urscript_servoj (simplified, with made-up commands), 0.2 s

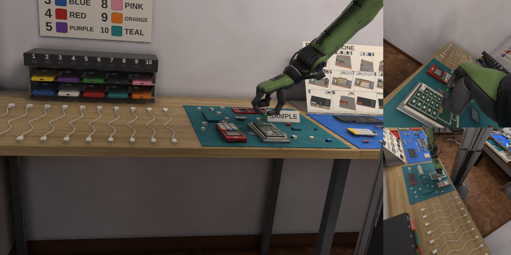R joints -57 55 100 8 40, 204 -369 60, 13 7 -99, 93 33 15, 4, tips 17 33 106, 19 59 109, 6 45 65, -10 42 57. Torso joints 840. Base. Camera 243 720 355, 16 -94 -31, -98 -19 7
servoj([-0.9964, 0.9618, 1.7488, 0.1367, 0.7021])
rq_move(246)
set_thumb([0.017, 0.033, 0.106])
set_index([0.019, 0.059, 0.109])
set_middle([0.006, 0.045, 0.065])
set_ring([-0.010, 0.042, 0.057])
set_torso([0.840])
set_base([0.000, 0.000, 0.0000])

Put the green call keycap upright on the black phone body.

servoj([-0.9976, 0.9619, 1.7482, 0.1393, 0.7012])
rq_move(254)
set_thumb([0.017, 0.035, 0.104])
set_index([0.019, 0.054, 0.106])
set_ring([-0.010, 0.041, 0.058])
set_base([0.000, 0.000, 0.0001])
